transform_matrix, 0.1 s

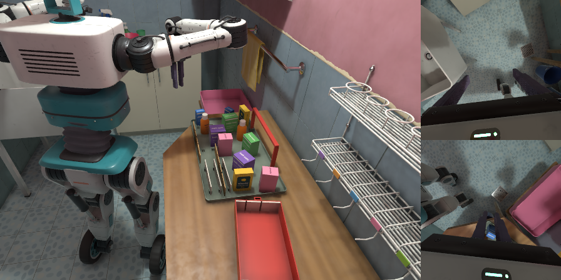R 349 -265 172, 0 0 -100, 78 -63 0, 21. L 521 256 225, 0 0 -100, 0 -100 0, 128. Base. Camera -711 -554 687, 79 10 -61, 14 -99 2
right matrix: 0.632 0.775 0.003 0.349 0.775 -0.632 0.002 -0.265 0.003 0.001 -1.000 0.172; gripper: 0.021
left matrix: 1.000 0.001 -0.001 0.521 0.001 -1.000 -0.001 0.256 -0.001 0.001 -1.000 0.225; gripper: 0.128
base: 0.000 0.000 0.000

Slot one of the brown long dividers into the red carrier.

right matrix: 0.632 0.775 0.002 0.349 0.775 -0.632 0.002 -0.266 0.003 0.001 -1.000 0.172
left matrix: 1.000 0.002 0.000 0.521 0.002 -1.000 0.000 0.256 0.000 0.000 -1.000 0.225
base: 0.001 0.000 -0.106
